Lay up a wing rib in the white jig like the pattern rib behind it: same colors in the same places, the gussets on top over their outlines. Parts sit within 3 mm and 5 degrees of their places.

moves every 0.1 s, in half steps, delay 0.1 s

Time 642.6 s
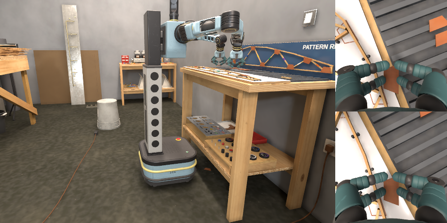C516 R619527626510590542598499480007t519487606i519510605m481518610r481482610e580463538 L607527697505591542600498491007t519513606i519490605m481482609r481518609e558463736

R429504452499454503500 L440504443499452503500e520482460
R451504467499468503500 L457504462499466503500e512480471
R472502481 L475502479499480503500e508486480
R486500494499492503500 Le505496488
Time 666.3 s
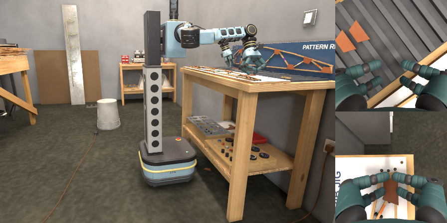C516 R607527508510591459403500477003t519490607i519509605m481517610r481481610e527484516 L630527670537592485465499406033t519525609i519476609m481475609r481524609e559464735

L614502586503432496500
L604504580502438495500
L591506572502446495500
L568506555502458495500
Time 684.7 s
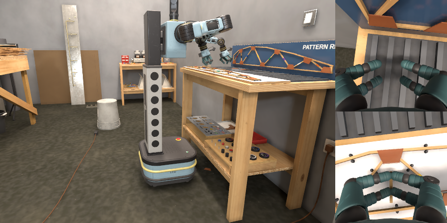C516 R583527683534594504515498401000t519494608i519507609m481506609r481493609e590457611 L645527756540591513531500405033t519524610i519476609m481475609r481525609e547467750

R476500536
hold
R495500503503498501500 L499498498
L497498499500500500500
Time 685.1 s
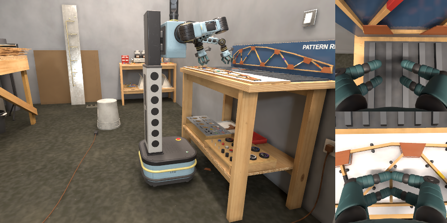C516 R578528691534594507523499403000t519494608i519507609m481506609r481493609e587458618 L648527757541591510523500403033t519524610i519476609m481475609r481525609e548468748

hold
hold
hold
hold
L498498496
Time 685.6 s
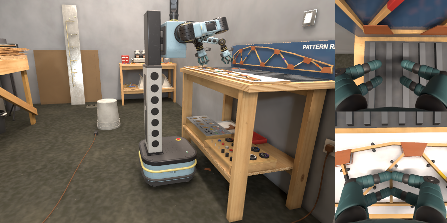C516 R578528692533594508523500403000t519494608i519507609m481506609r481493609e587458618 L647527757541591510523500403033t519524610i519476609m481475609r481525609e548468748

R500500496 L499496494
hold
hold
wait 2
B500503500
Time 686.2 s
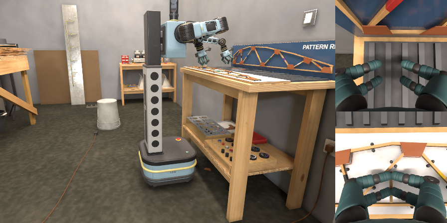C516 R578528691533594508523500403000t519494608i519507609m481506609r481493609e587458618 L648527757541591510523500403033t519524610i519476609m481475609r481525609e548468748

B499510500
B499520500
B498530500
B498540500
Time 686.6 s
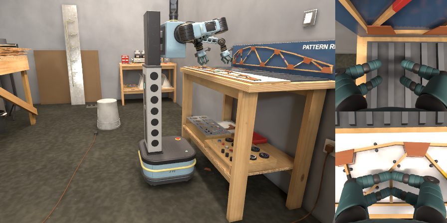C516 R577528694533594508523500403000t519494608i519507609m481506609r481493609e586458622 L647527760541591510523500403033t519524610i519476609m481475609r481525609e547468752

B497548500
B497553500
B497556500
B497558500
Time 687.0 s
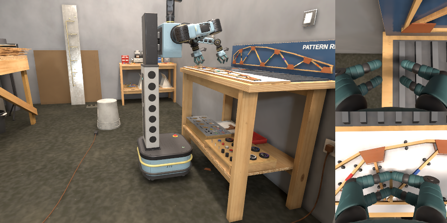C516 R570528717533594508523500403000t519494608i519507609m481506609r481493609e578458646 L640527782541591510523500403033t519524610i519476609m481475609r481525609e540468777

B497556500
R498498496 B497552500
B497547500
B498539499
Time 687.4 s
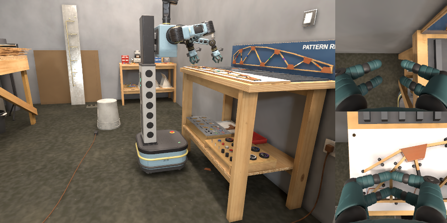C516 R564528737533594508523500403000t519494608i519507609m481506609r481493609e573458663 L634527803541591510523500403033t519524610i519476609m481475609r481525609e535468794

B499529500
B499518500
B499508500
hold
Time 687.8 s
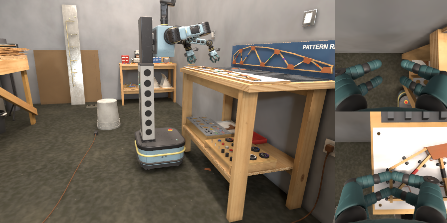C516 R560528750533594508523500403000t519494608i519507609m481506609r481493609e570458675 L630527815541591510523500403033t519524610i519476609m481475609r481525609e531468806

L497496495
hold
hold
hold
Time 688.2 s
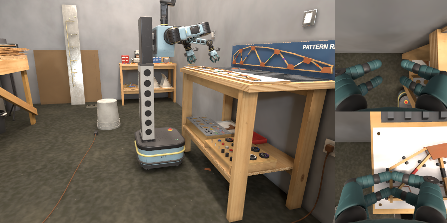C516 R560528749533594508523500403000t519494608i519507609m481506609r481493609e569458676 L630527815541591510523500403033t519524610i519476609m481475609r481525609e531468807

hold
hold
hold
hold
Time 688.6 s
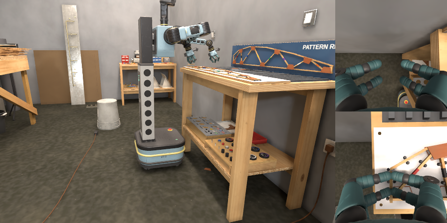C516 R560528750533594508523500403000t519494608i519507609m481506609r481493609e569458676 L630527815541591510523500403033t519524610i519476609m481475609r481525609e531468807

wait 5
L498498496
R500498496
hold
hold
L498498496
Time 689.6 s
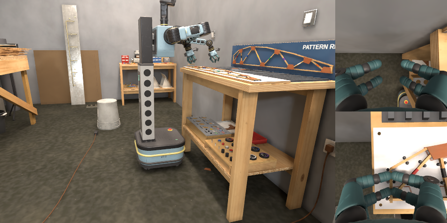C516 R560528749533594508523500403000t519494608i519507609m481506609r481493609e569458676 L630527815541591510523500403033t519524610i519476609m481475609r481525609e531468807

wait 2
R499508498
R498518496499500503500
R498522496
R498522496
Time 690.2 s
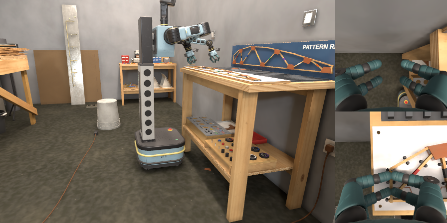C516 R560530749533594508523500403000t519494608i519507609m481506609r481493609e570459676 L630527815541591510523500403033t519524610i519476609m481475609r481525609e531468807

R496514497
R496508497
R494506497
R494506497i500498499
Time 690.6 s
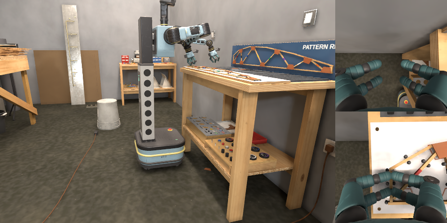C516 R560532749532594507523500403000t519494608i519507609m481507609r481493609e570460676 L630527815541591510523500403033t519524610i519476609m481475609r481525609e531468807

R494504497
R494506497
R496506497
R499506498
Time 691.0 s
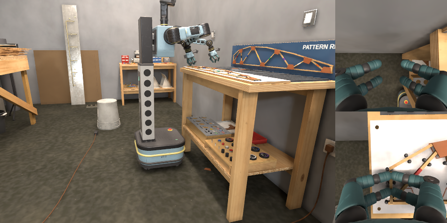C516 R560532749532594507523500403000t519494608i519507609m481506609r481493609e570460676 L630527815541591510523500403033t519524610i519476609m481475609r481525609e531468807

hold
hold
R499500498
R499494498 Lt500498499i500503499m500503499r500497499
R499488498 L497500499i500502500m500503500r500497500
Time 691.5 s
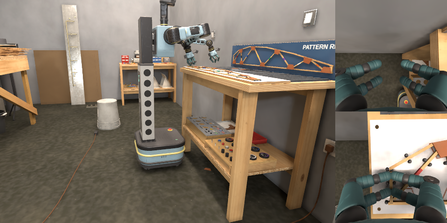C516 R560532749532595507523500403000t519494608i519507609m481507608r481493608e570460677 L630527815541591510523500403033t519524610i519476609m481475609r481525609e531468807

R499482498501500497500 L497500499i500503499m500503499r500497499
R499480498 L497500499t500500501i500501500m500501500r500499500
R499484498503500496500 L497500499t500499500
R499490498
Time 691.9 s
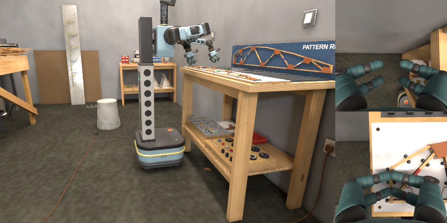C516 R560530749533594508523500403000t519494608i519507609m481507609r481493609e570459676 L630528815541591510523500403028t519523609i519478609m481478609r481522609e531468807

Lt500499500
hold
hold
hold
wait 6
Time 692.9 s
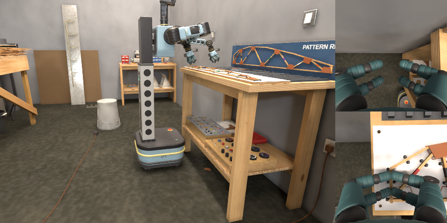C516 R560529749534594508523500403000t519494608i519507609m481507609r481493609e569459676 L630528815541591510523500403028t519522609i519478609m481478609r481522609e531468807

hold
hold
hold
hold
Ri500499499
hold
hold
hold
hold
hold
hold
hold
Ri500498499
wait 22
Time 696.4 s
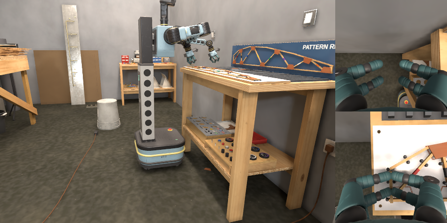C516 R560529749534594508523500403000t519494608i519507609m481507609r481493609e569459676 L630528815541591510523500403028t519522609i519478609m481478609r481522609e531468807

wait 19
Ri500499499
hold
Rt500500499
hold
hold
Rt500501500
Ri500498499
hold
hold
hold
hold
hold
hold
hold
hold
hold
hold
hold
R499506498500502500500
R502512499499504503500
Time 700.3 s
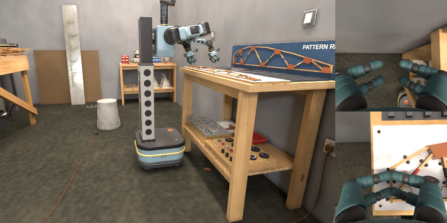C516 R560529749534594508523500403000t519493609i519507608m481506609r481493609e569459676 L630528815541591510523500403028t519522609i519478609m481478609r481522609e531468807

R502514499
R501512497i500498499
R498508496t500502499
R495506496
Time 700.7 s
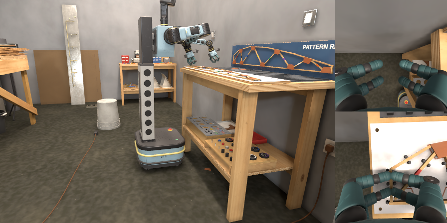C516 R560531750532594507522500402000t519493609i519507608m481506609r481493609e569460677 L630528815541591510523500403028t519522609i519478609m481478609r481522609e531468807

R494504497
R494502497
R494502497
R496504497
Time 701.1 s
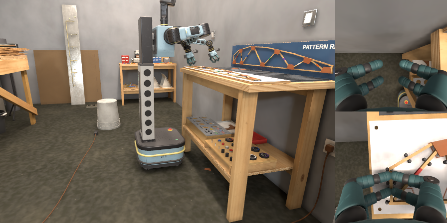C516 R560532749533594507522500402000t519494608i519507608m481507609r481493609e569460677 L630528815541591510523500403028t519522609i519478609m481478609r481522609e531468807

R499504498t500501499
hold
hold
hold
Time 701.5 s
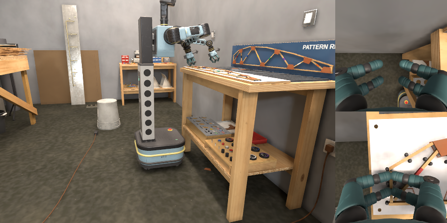C516 R560533749532594507522500402000t519494608i519507608m481507609r481493609e569461677 L630528815541591510523500403028t519522609i519478609m481478609r481522609e531468807

hold
Rt500500499i500499499m500498498r500502498 L497496495
R499496498t500497500i500502500m500501499r500499499 L498496492
R499492498t500494501i500506501m500504500r500496500 L498494488
R501484497t500494501i500506501m500505500r500495500 L499494480
R510476488 L501494472
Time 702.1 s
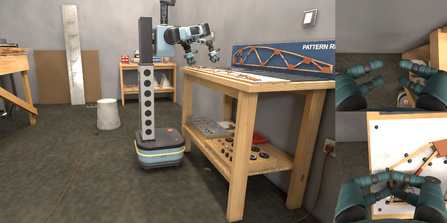C516 R560532749532594507522500402004t519490609i519509609m481509609r481491609e569460677 L630527814541591510523500403028t519522609i519478609m481478609r481522609e531468807

R524470476 L502494465
R550474453501500497500 L503496460
R575480433t500501500 L505496454
R600488415500500496500i500499500 L506498447
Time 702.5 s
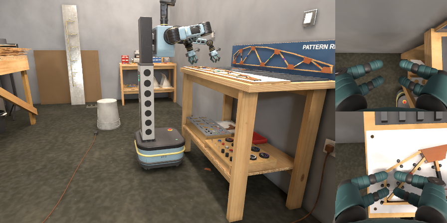C516 R565528745533594508522500402010t519487609i519513609m481512609r481488609e571458672 L631527809541591510523500403028t519522609i519478609m481478609r481522609e531467806

R616492407500500496500 L508498443
R622496405 L508498439
R624498409500498496500 L508498434
R620498415 L509498432
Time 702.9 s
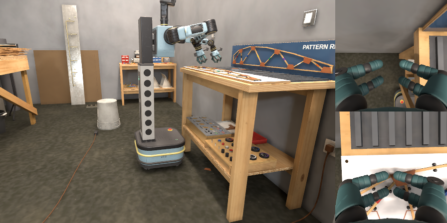C516 R584527730535593508522500402008t519488609i519512609m481512609r481488609e577457655 L632527800541591510523500403028t519522609i519478609m481478609r481522609e534467804

R620498423500500496500 L511498426
R619498430500500496500 L512498421
R618498437500500496500 L514498416
R616498445502500495500 L515498413500498500500
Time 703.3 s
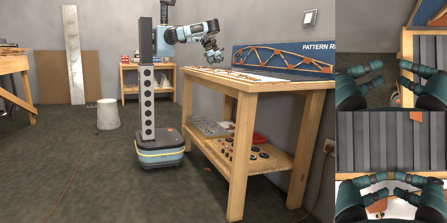C516 R604527718536593509523500403008t519488609i519512609m481512609r481488609e578458640 L634527788541591510523500403028t519522609i519478609m481478609r481522609e537466800

R613498453501500493500 L515498408
R611498461 L514500404
R608500469501500493500 L517504400
R599500477e503514510 L517506405
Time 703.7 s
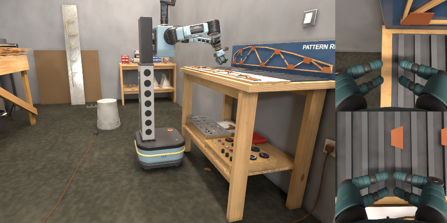C516 R624527710538592509523500403008t519488609i519512609m481512609r481488609e578460634 L637527772541591511524500403028t519522609i519478609m481478609r481522609e542466793

R586500483e503510519 L515506413
R565500490500498496500 L511504431
R544498497 L506502452
R522498499
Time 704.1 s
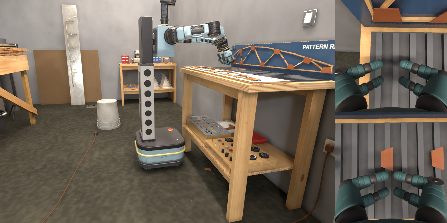C516 R638527707540591509524500403008t519488609i519512609m481512609r481488609e579462636 L640528759541591511524500403028t519522609i519478609m481478609r481522609e547467783

R507498501501500497500 L499500489
R499498503
hold
hold
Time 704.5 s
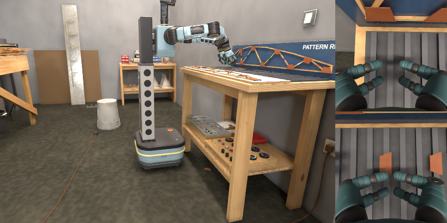C516 R640527707541591510524500403008t519488609i519512609m481512609r481488609e579462637 L641528756541591510524500403028t519522609i519478609m481478609r481522609e548467781

hold
hold
hold
R496498502 L497498504
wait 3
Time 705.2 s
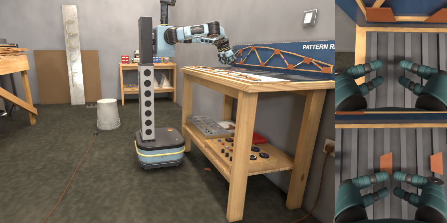C516 R640527708541591510524500403008t519488609i519512609m481512609r481488609e579462637 L641528757541591510524500403028t519522609i519478609m481478609r481522609e548467781

hold
B500497500
B501486500
B502472500
B503459500
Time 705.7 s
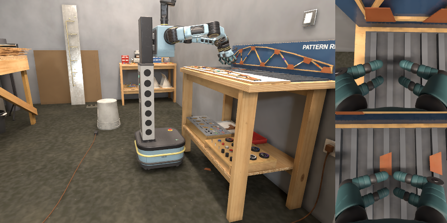C516 R640527707541591509524499403008t519488609i519512609m481512609r481488609e580462635 L641528756541591510524500403028t519522609i519478609m481478609r481522609e549467779

B504450500
B504444500
B504442500
B504446500
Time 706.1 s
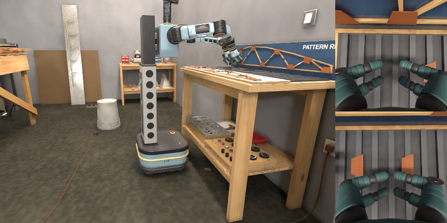C516 R647527686541591510524500403008t519488609i519512609m481512609r481488609e586462616 L648528735541591510524500403028t519522609i519478609m481478609r481522609e555467759

B503453500
B502464500
B502478500
hold
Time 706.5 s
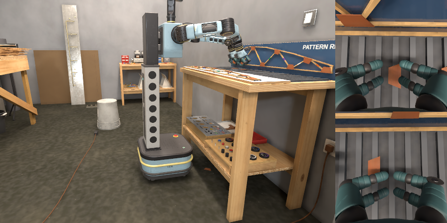C516 R653527666541591510524500403008t519488609i519512609m481512609r481488609e592462596 L654528715541591511524501403028t519522609i519478609m481478609r481522609e561467740

hold
L494500506
hold
hold
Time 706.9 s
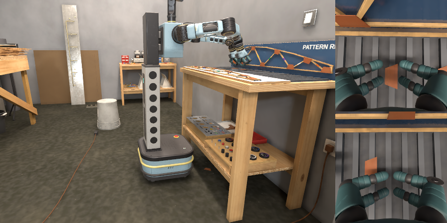C516 R653527666541591509524499403008t519488609i519512609m481512609r481488609e593462595 L654528715541591510524500403028t519522609i519478609m481478609r481522609e561467738

hold
hold
hold
hold
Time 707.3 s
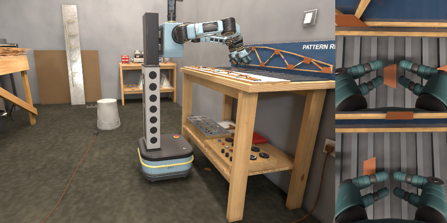C516 R654527665541591510524500403008t519488609i519512609m481512609r481488609e593462595 L654528714541591510524500403028t519522609i519478609m481478609r481522609e562467738

hold
hold
hold
L496510500
L496522502500502500500
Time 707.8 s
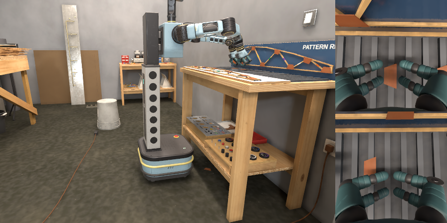C516 R654527665541591510524500403008t519488609i519512609m481512609r481488609e593462595 L654528714541591510524500403028t519522609i519478609m481478609r481522609e562467738

L496528502
L498526501
L497522499
L497516499
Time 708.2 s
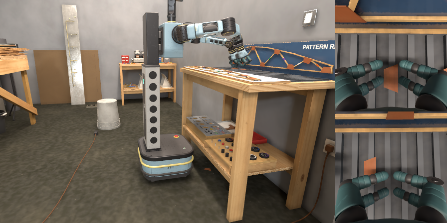C516 R654527665541591510524500403008t519488609i519512609m481512609r481488609e593462595 L654533714541591510523500403028t519522609i519478609m481478609r481522609e562469738

hold
hold
hold
L497500499
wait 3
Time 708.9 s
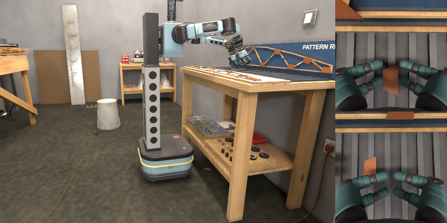C516 R654527665541591510524500403008t519488609i519512609m481512609r481488609e593462595 L654535714541591510523500403028t519522609i519478609m481478609r481522609e562470738

R498498501t500494500i500506500m500506500r500494500 Lt500495500i500505500m500505500r500495500
R499498503t500490500i500510500m500510500r500490500 L496500502
R501498506 Lt500495500i500505500m500505500r500495500
R502496508 L496498502t500495500i500505500m500499500r500501500
R504496512m500503500 L497498499t500495500i500505500m500499500r500501500
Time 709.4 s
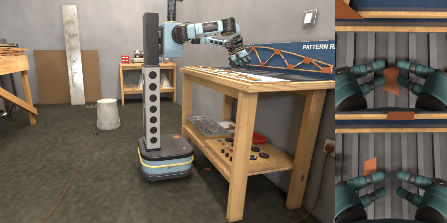C516 R654527666541591510524500403023t519480609i519519610m481519609r481481609e593462595 L654535714541591510523500403019t519517609i519482609m481481609r481519609e562470738

R506498515 L498496501t500499499i500502499m500503499r500497499
R507498517 L497488499t500498498i500504497m500507497r500493497
R507498517 L496478500t500497497i500506496m500510496r500490496
R506498515 L485468501500506500500
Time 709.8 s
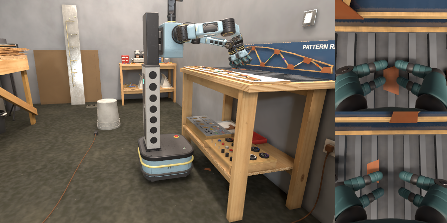C516 R655527668541591510524500403027t519478609i519522609m481522609r481478609e593463598 L654534714541591510523500403011t519514608i519486608m481482609r481518609e562470738

R504498516 L469460505500514500500
R504498516 L443464512500526500500m500509495
R505498518 L416472520500538500500
R507498517 L387484526500552500500
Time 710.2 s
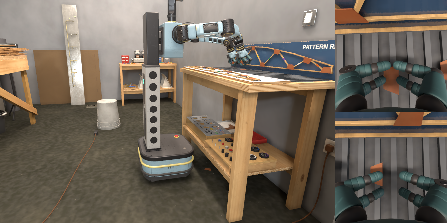C516 R657527670541591510524500403028t519478609i519522609m481522609r481478609e593464601 L650529715542591508517500401003t519511606i519491605m481482610r481518610e559466744

R507498517 L366492529498560501500
R506498515 L353498531499566503500
R506498515 L348500529499568503500
R506498515 L348500529499568503500
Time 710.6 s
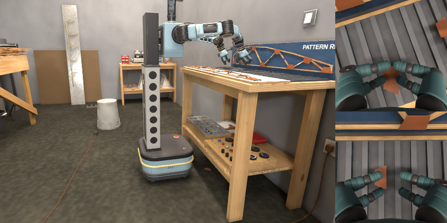C516 R658527674541591509524500403028t519478609i519522609m481522609r481478609e593464605 L631527719543590494486501401003t519510606i519492605m481482610r481518610e544464764

R506500515 L346500530499568503500e371510573
R505500513 L346500530499570503500
R505500513 L344500531500570504500
R507498512 L344500531500570504500
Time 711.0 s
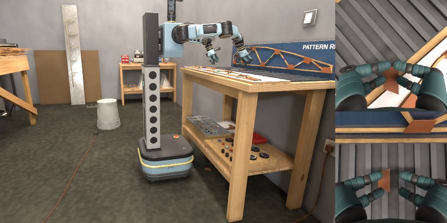C516 R659527676541591509524500403028t519478609i519522609m481522609r481478609e593466609 L605527724538590479449501414003t519510606i519492605m481482610r481518610e522466778

R508500514 L342500532500570504500
R508502514 L342500532499570503500
R508504514 L342500532499568503500
R507506512502502499500 L353500531499564503500
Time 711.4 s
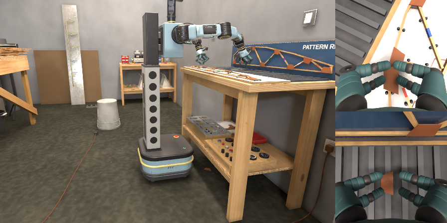C516 R661527679541591509524499403028t519478609i519522609m481522609r481478609e592467613 L580527730527590467420502440003t519510606i519492605m481482610r481518610e497471783

R504506512 L369500527500558504500
R504506507 L400500521500544504500
R503506505 L432500513500530504500
L461500507500518504500
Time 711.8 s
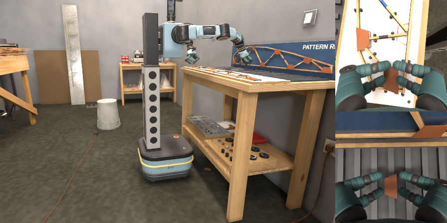C516 R662528681541591510523500403028t519478609i519522609m481522609r481478609e591469617 L557527735515591460405502469003t519510606i519492605m481482610r481518610e476475780

hold
hold
hold
L498498496500500500500
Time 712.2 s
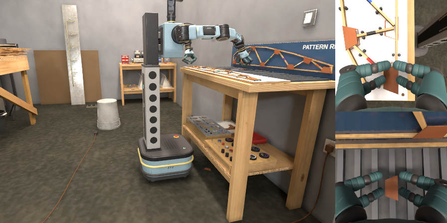C516 R662529682541591510523500403028t519478609i519522609m481522609r481478609e591469618 L553527736510591459403500476003t519510606i519492605m481482610r481518610e473475779

hold
hold
L499500498
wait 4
R497498495 L500498496
hold
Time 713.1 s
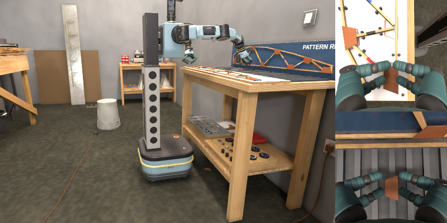C516 R662529682541591510523500403028t519478609i519522609m481522609r481478609e591469618 L553527736510591459403500476003t519510606i519492605m481482610r481518610e473475779

hold
hold
R498498496
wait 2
R498510496
R496520497500498500500
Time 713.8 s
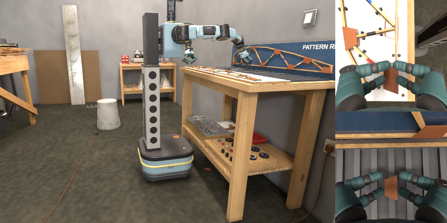C516 R662529681541591510523500403028t519478609i519522609m481522609r481478609e591469617 L553527736510591459403500476003t519510606i519492605m481482610r481518610e473475779

R496526497
R497526499
R499520498
R499514498
